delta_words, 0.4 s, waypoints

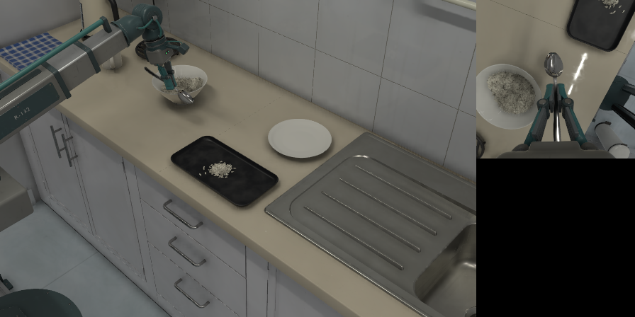R -231 976 1548, 22 97 -9, -38 0 -92, 5. Base. Camera 1131, -1 64 77, 100 2 0

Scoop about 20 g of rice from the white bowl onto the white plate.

R left 64 down 11 away 99 tipnear 3 ccw 16 tipright 14 close 5 B500500500
